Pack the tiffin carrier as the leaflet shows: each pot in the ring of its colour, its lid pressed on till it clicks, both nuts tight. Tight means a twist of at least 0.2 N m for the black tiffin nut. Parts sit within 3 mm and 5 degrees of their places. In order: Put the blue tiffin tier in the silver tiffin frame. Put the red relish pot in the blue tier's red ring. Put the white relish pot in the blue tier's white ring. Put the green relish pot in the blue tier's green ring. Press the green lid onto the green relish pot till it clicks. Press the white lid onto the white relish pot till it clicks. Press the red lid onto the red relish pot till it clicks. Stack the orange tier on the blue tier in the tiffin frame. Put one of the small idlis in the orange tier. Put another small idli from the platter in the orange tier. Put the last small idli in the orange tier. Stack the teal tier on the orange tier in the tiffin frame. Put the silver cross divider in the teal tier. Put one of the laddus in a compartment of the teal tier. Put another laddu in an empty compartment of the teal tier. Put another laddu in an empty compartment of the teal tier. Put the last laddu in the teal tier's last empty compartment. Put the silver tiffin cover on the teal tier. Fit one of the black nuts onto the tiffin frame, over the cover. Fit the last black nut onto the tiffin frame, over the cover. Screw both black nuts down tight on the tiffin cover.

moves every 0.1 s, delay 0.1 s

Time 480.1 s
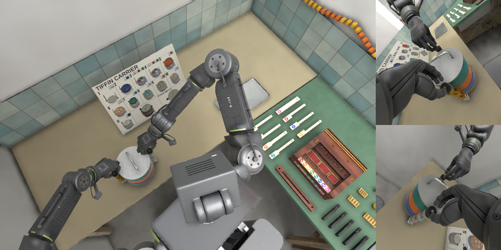C568 R459761327500600500413500451014t513528603i519554605m505554604r492534554l482533549e529673372 L424761302501600500437500422016t513475604i520447605m505447605r492466555l482467550e396690218

Ri501500500r500500501l500500501 Lt500500501i500501500m500501500r500501500l501500500
Rt501511497i499495498m500495498r500500499l500500499 Lt500497500i500501500m500502500r500501500
Rt500501500i500499500m500499500r500501500l501500500 Lt501489496i499505498m500506498r500500498l500499498
Rt500505499i500498500m500497499r500500499l501500500 Lt500499500i500499500m500500501r500499500l499500500
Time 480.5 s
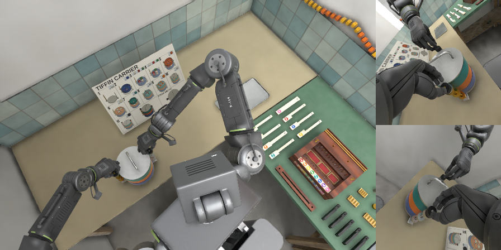C568 R459761327500600500413500451007t514531603i519550604m505550604r492534555l482533549e529673372 L424761302501600500437500422008t513471603i519450604m505450604r492467555l482467550e396690218

R501500499t501510496i499495499m500495498r500500498l500500498e500502501 L500501499t500503501m500498501l500500501
R501501499t499497501i500501501m500501501r500500501l500500501e501506502 L499502499l500500501
R501503499r500500501l500500501e502510504 L498504498
R502505499i501504501e502513504 L499505499
